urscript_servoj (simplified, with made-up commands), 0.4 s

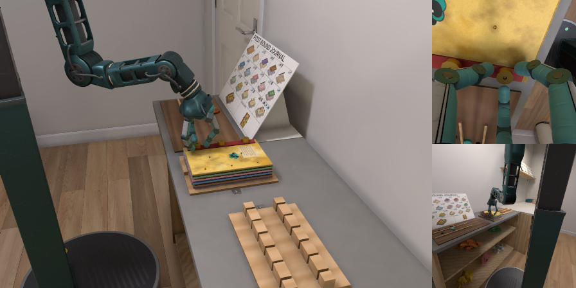R joints 45 1 103 8 -64 168, 353 -254 77, 0 0 -100, -83 56 0, 34, tips 0 -25 152, 22 13 152, -22 13 152. Torso joints 785. Base. Camera -73 -1148 630, 42 76 -49, 88 -48 0
servoj([0.7845, 0.0150, 1.7973, 0.1349, -1.1238, 2.9405])
rq_move(196)
set_thumb([0.000, -0.025, 0.152])
set_index([0.022, 0.013, 0.152])
set_middle([-0.022, 0.013, 0.152])
set_torso([0.785])
set_base([0.000, 0.000, 0.0000])

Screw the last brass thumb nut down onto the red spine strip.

servoj([0.8234, 0.0262, 1.7816, 0.2829, -1.1713, 2.6984])
rq_move(195)
set_thumb([0.000, -0.024, 0.152])
set_middle([-0.023, 0.013, 0.152])
set_base([0.000, 0.000, 0.0002])
